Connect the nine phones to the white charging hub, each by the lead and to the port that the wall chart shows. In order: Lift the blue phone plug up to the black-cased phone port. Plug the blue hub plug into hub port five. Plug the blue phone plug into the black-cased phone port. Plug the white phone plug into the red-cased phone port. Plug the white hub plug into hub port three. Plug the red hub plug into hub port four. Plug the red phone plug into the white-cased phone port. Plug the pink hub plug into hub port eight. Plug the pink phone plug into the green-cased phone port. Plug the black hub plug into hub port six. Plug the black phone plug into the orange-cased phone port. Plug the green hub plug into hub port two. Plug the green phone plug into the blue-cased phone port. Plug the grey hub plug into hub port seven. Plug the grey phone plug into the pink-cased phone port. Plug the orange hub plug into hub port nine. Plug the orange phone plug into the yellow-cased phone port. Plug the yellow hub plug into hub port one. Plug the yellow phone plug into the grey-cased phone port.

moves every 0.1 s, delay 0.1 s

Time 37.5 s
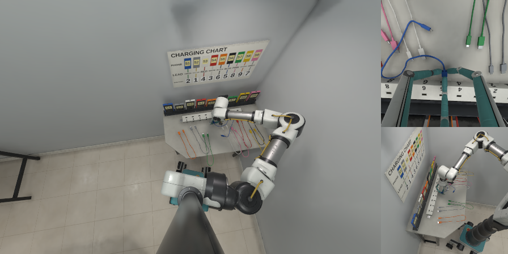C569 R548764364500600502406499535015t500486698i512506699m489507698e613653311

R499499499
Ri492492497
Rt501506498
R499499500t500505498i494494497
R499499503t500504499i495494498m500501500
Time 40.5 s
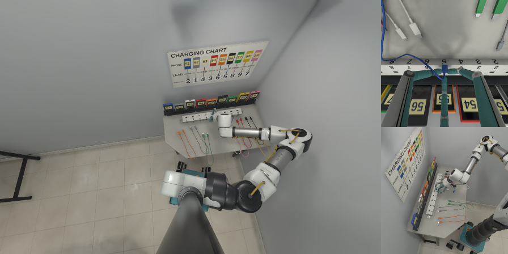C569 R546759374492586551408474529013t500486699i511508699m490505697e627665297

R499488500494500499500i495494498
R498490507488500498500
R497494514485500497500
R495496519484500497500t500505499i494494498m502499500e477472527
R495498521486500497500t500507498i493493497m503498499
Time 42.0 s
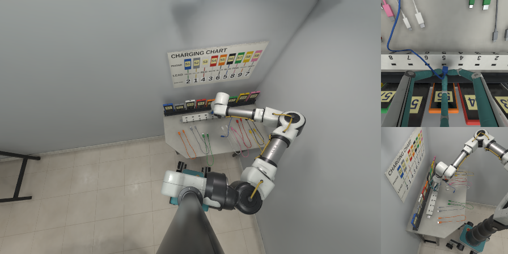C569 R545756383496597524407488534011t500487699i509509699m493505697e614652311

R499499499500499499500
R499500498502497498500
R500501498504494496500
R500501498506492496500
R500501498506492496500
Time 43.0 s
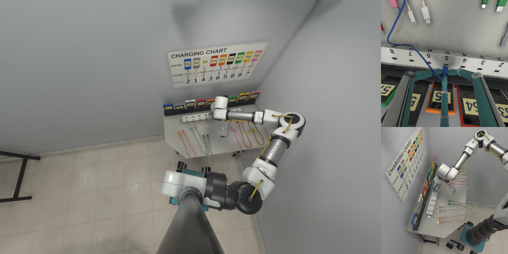C569 R546758383499595531403491524011t500486699i509509699m493505697e614653311

R499500499
hold
hold
hold
R499499498500497500500
R499499498500495500500
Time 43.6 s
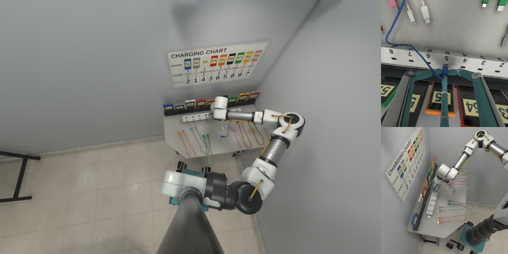C569 R546758383498595531403491524011t500486699i509509699m493505697e614653311

R499500498500495500500
R498501500
hold
R498501501500499499500
R498501499500497499500
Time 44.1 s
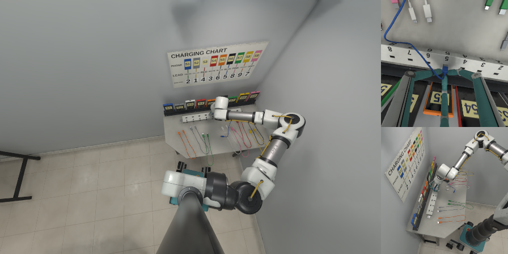C569 R545759383497595530402491519011t500486699i509509699m493505697e615653310

R498501498500495500500
R498501498500494500500
Rt500507498i494492497m502499500
R499501498500501500500t500508497i492491496m503498499
R500501498500507500500t500510497i491490496m505497498
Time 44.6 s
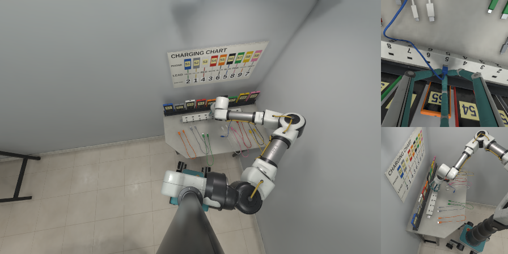C569 R545759383495595530401491513009t500487699i508510699m494504697e615653310

R501500498500510500500t500510497i490489496m505497498
R501500499500511500500t500511497i489488495m505497498
Rt500512497i488487495m506497498
Rt500512496
R500501499500496500500m506496498
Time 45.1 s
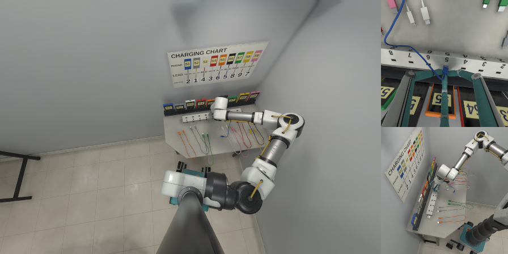C569 R546759383499595531404491525006t500488699i507511699m496503696e615654311

R499501499500490500500e503496497
R498502499500486500500
R498503500500487500500
R498504500
R498504499
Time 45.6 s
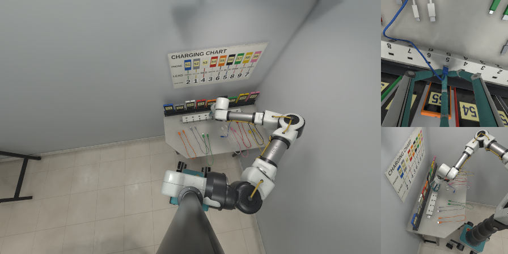C569 R546761384494595530401491510006t500488699i505511699m496502696e615655310

R498504498500504500500
R498505498500510500500
R497505497500514500500
R497506497499513500500
hold
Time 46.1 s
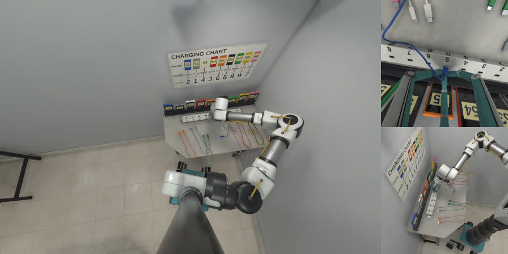C569 R546762384497595531402491520006t500488699i505511699m496502697e615656311

R498506497499502500500
R499506496500494500500
R499506497500489500500
R499506497500486500500
R498506498499488500500
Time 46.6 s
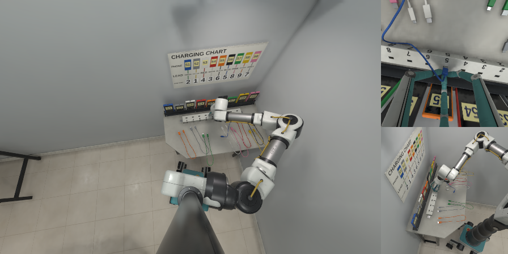C569 R546762384496595531402491516006t500488699i504511698m495501697e615656311

R498506498499496500500
R498506499499503500500
R498505498499505500500
R498505498
hold
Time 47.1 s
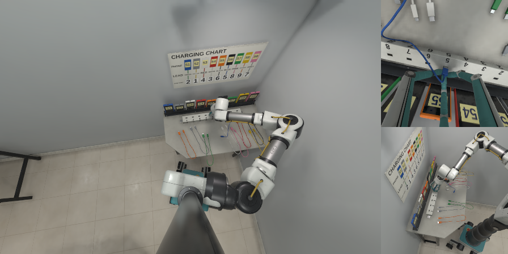C569 R546762384495595530401491513006t500488699i503511698m495501697e615656311

R498505498500501500500
hold
hold
hold
R498504498499492500500
R498503499499486500500
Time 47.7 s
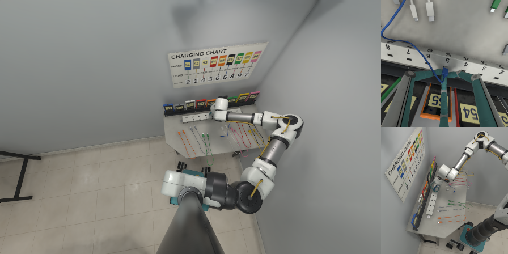C569 R546763384496595531401491514006t500488699i503511698m495501697e615657311

R497502499499485500500
hold
R496501498500503500500
R497501498500512500500
R498502497500515501500
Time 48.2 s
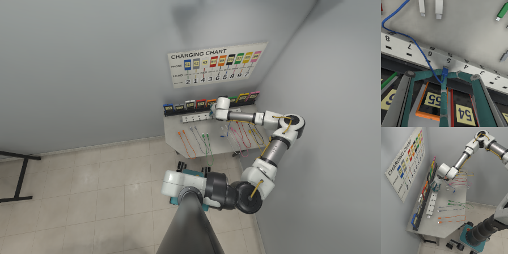C569 R545762384493595530400492502006t500488699i502511698m495501697e615656310

R499502497500513501500
R500502497
R500502497500502500500
R500503497499493500500
R500503497499487500500
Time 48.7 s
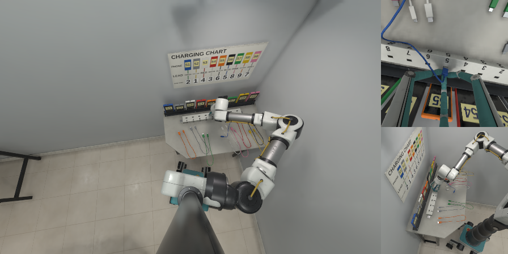C569 R546762383496595531402491515006t500488699i502511698m495501697e616657310

R499504498499485500500e503496497
R498504498500487500500e502496499
R497504499500494500500
R497505499500502500500
R497504499499509500500
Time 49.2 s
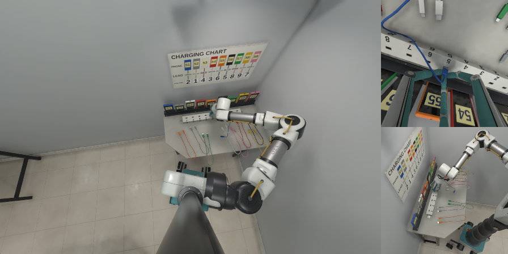C569 R546762384491595530400491498006t500488699i501511697m495500697e616655309

R497504499499513500500
R498504498499508500500
R498504497500501500500
R498503497500497500500
hold
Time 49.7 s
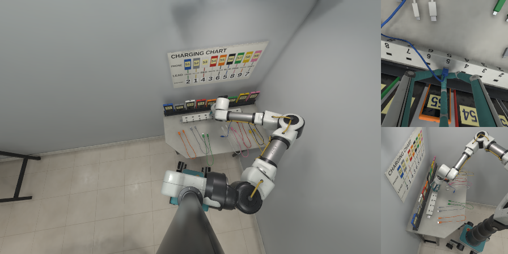C569 R546762383494595530401491509004t500488698i499510697m497499696e615655310

R497502498
hold
hold
R496502499500492501500
R495502499500485501500
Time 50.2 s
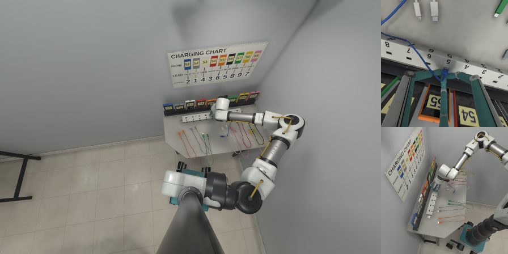C569 R546762383494595530401492507003t500488698i499509697m497499696e615655310

R495502499500485500500
R494501498
R496498499500503500500t500510497i495489496m505500498
R498497498500511500500
R499498498500513500500t500501502i504494503m497504505
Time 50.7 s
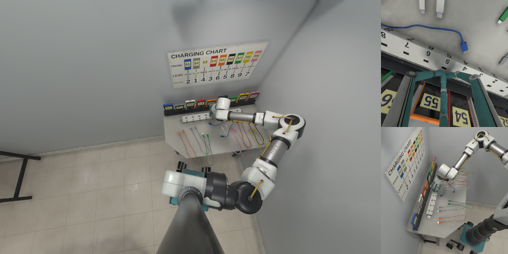C569 R544763383490595529400491496000t500491698i499508697m498499695e616655309

hold
Rt500503501i502493502m499503504
R499499499500501500500t500506499m503500500
Rt500504499i495497498m506498498
Rt500507497i490494496m510495496
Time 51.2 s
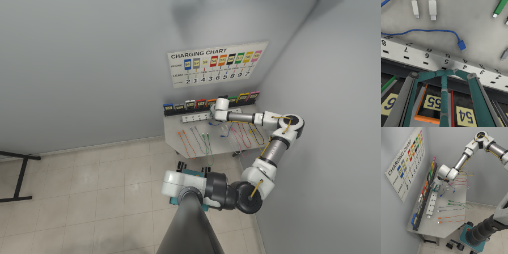C569 R545763383493595530401491505000t500493700i505503701m494502700e615656310

R499498497t500505498i492495497m507496497
R498494490t500499499i498499498m502500498
R498489479t500492500i507504499m494504499
R497482463500499500500t500489500i511506499m490507500
R497480454499496499500
R496484456497489499500
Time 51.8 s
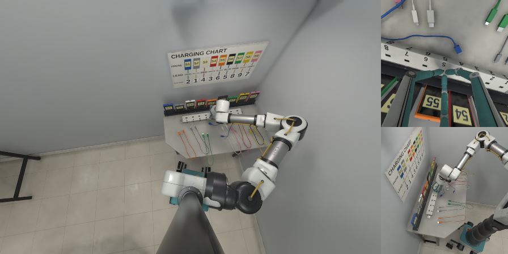C569 R545760377493595530401491505012t500486699i510506699m489506699e619655307

R496493468494481498500i502501500e508484492
R495506483491470497500
R495513494490465497500
R495514499491468498500
R497510501493477500500
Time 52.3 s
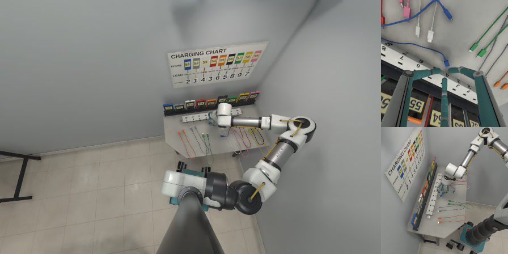C569 R542759364488598519403493475023t500482699i516509699m485509700e620650305

R498505500496487500500
hold
hold
hold
R499507499500499500500
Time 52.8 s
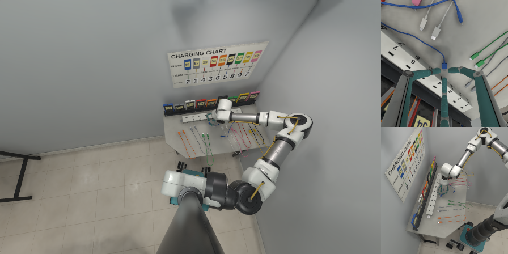C569 R542762363486598510411491456023t500482699i516509699m485509700e618649307

R499516499500498500500
R499524499
R499525499500498500500e496513504
R499521499
R500514499
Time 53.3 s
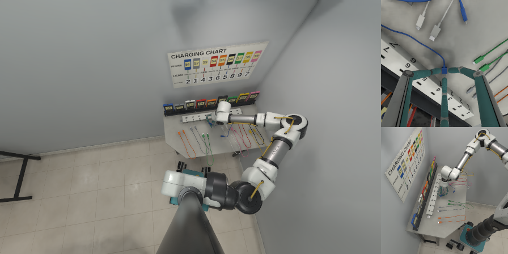C569 R542771363485599509412491453023t500482699i516509699m485509700e616654309

R499509499
R500505499
hold
R499501499
Rt500499500
Rt500504500i496498500m504497500
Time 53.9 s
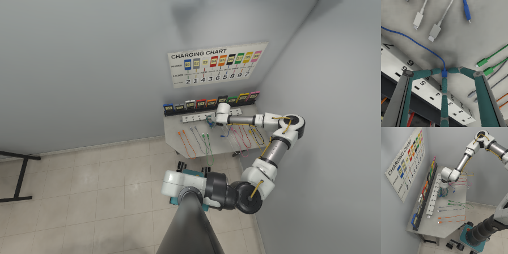C569 R542773364485598509412491453023t500482699i516509699m485509700e616655309

hold
Rt500504500i496498500m504497500
R500502499500500499500t500502499i497498499m504497499
Rt500506498i492495497m509494497
Rt500509497i488493495m513492495
hold
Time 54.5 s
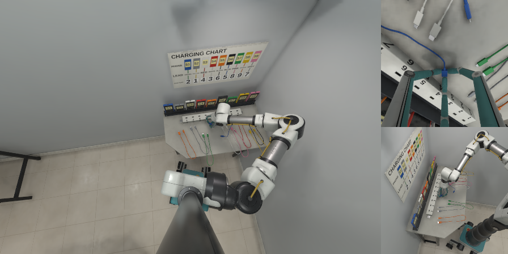C569 R542773364485598510412491453017t500486699i513507699m487508699e616655310

R500501498t500509497i488493495
R500499498i488492496m508495498
R500496498i489491495
R500488498
R499479499
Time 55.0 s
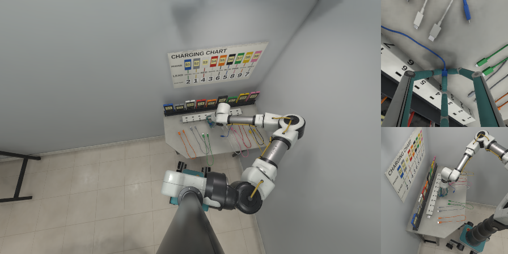C569 R542772363485598509412491453013t500487699i511508699m490506698e616655309

R499476499t500506498i494493497m503499499
R498483499i494492497
hold
hold
hold
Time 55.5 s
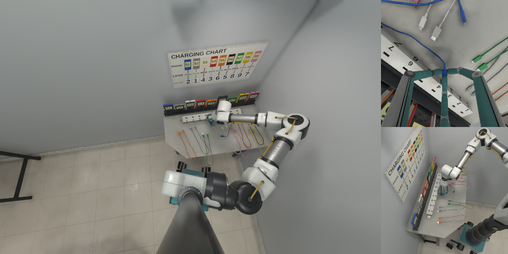C569 R542766363486599509412492453013t500486699i512507699m490506698e617651308

R500499500499504500500
R501499500498509499500
R503500501495520498500i493491497
R505500502494529497500e493499507
R507500504493536496500
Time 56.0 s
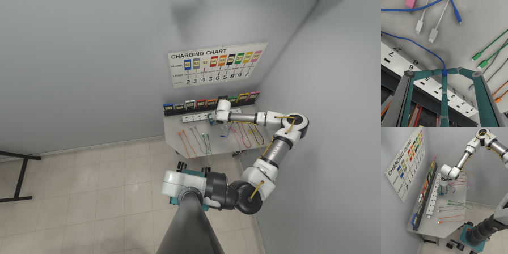C569 R543767364488599508406491466013t500486699i512507699m491506698e617651309

R507500504493539495500m502499500
R507500504493540494500
R506500503494538494500e490500509
R505499503496530495500
R503499501497520497500
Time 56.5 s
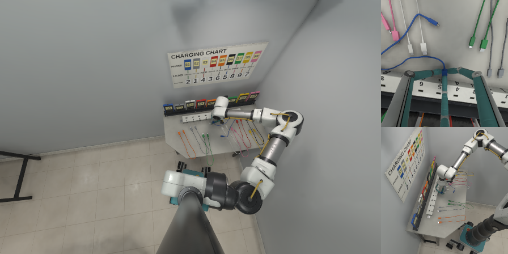C569 R547767365498600502403498523013t500486699i513507699m491506699e612651312

R502499500499511498500
R500499500i491491496m500499500
hold
hold
R498499503t500506498i494492497
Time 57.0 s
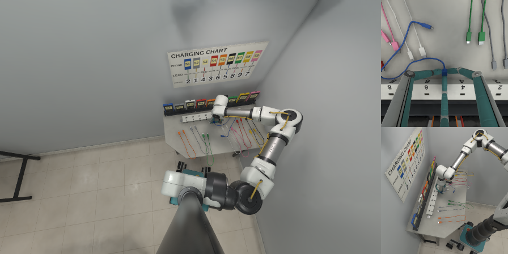C569 R548766365500600500407500536013t500486699i512507699m490506699e611650313

R498499506t500505499i495493498m500501500
R497499510t500504499i495494498
R497498511
R497496509501500501500i495495498m499500500
R498493507503500501500
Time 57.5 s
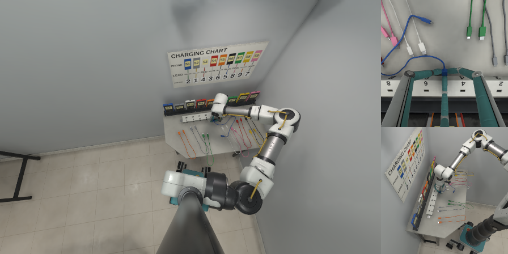C569 R548766369500600500407500536014t500486699i513507699m490506699e609651315

R499492505505500501500m500499500
R499491504508500501500i495496498m502498499
R498492502509500501500
R498493502511500502500
R498494502513500502500e516501488
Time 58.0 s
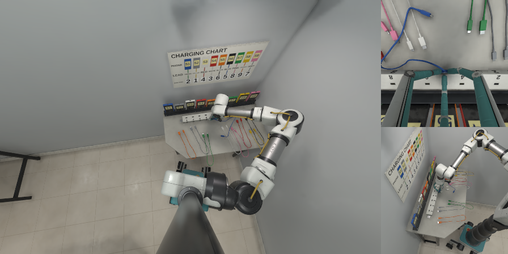C569 R547763372499600509407495536013t500486699i512508699m492504698e612650313

R499495502514500502500
R498495501515500502500
R498497501516500503500
R499498499517500503500
R499499497518500503500
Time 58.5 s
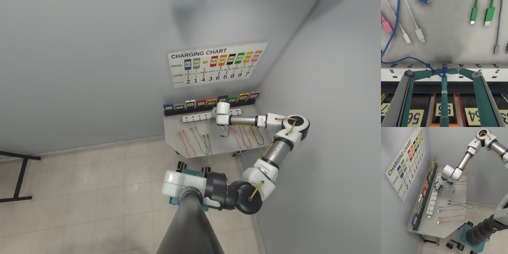C569 R547762374495595530407485534012t500486699i512508699m492504698e618653307

R499499496513500502500
hold
hold
hold
hold
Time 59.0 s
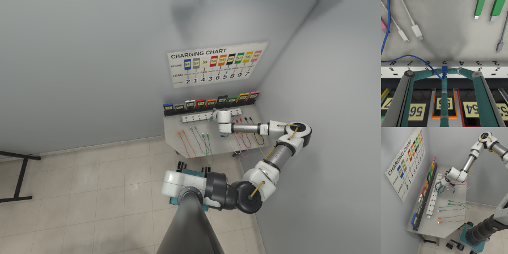C569 R547762375493590543408478531012t500486699i512508699m492504698e623659302

hold
R499498498
R499496497t500505499i494496498m502499500
R499492495m502499499
R499488496499500500500i494495498
R499488502494500499500t500505499i494494498m502499500
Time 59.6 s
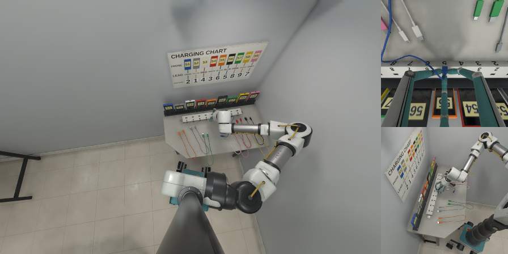C569 R547761374493590543408478531011t500487699i512509699m493504698e624659301

R498490510488500498500i494494498m501500500e484472518
R496494520486500497500
R494497525487500498500
R494498524490500498500t500506498i494493498m501499500
R495498520493500499500
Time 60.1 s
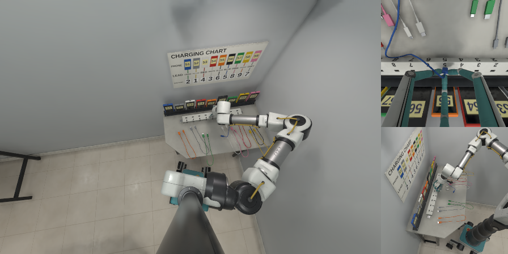C569 R546758378495595530407485534009t500487699i510509699m495503697e617650308

R497498512
hold
hold
R499499499
hold
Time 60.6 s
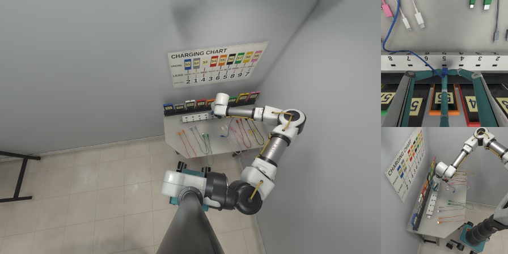C569 R546758383496597524407488534008t500487699i510510700m496502697e612648312

hold
hold
hold
R500499499
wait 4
R499499500498498499500
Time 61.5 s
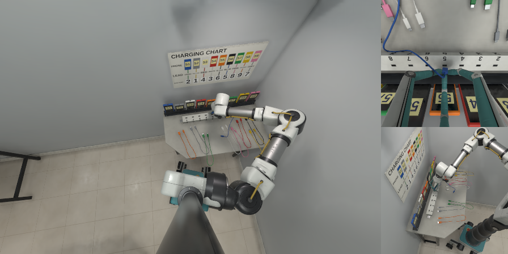C569 R546758383496597524407488534008t500487699i510510700m496502697e612648312

R499500501497495499500
R499500502495492499500
R499501501494491499500
R499500501495491499500
R498500500495492499500
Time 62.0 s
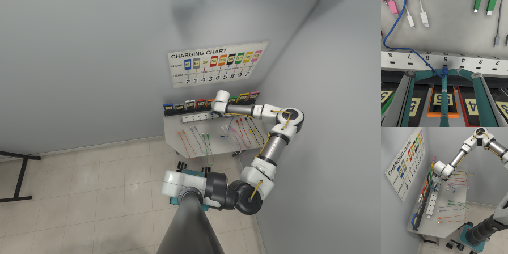C569 R546759383495598518404490527008t500487699i510510700m496502697e610648314

R499501500
R499501500
R499502500
R499501500
hold
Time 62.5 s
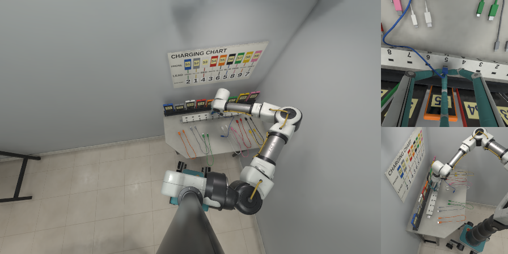C569 R546760383495599514403492522008t500487699i510510700m496502697e609648315

hold
hold
R498500499
R498500498500501500500
R498501499
R499501499
